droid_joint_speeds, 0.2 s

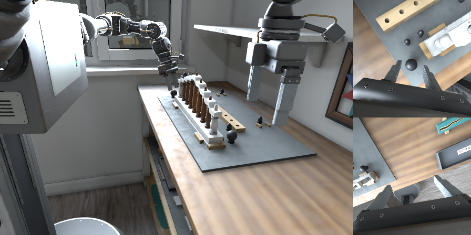R joints 130 21 -129 85 -71 39 148, 577 -248 1035, 0 0 -100, 0 -100 0, 110. L joints 104 82 -108 107 -66 4 82, 459 508 848, 28 -20 -94, -57 -82 1, 54. Torso joints 638. Base. Camera 372 -642 1187, 9 91 -41, 100 -8 3

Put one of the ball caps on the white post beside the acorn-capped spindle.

[0.00, 0.01, 0.00, 0.01, 0.00, -0.01, 0.00, 0.00, -0.28, -0.08, -0.09, -0.08, 0.34, -0.11, -0.05, 0.51, 0.000, 0.000, 0.000, 0.00]
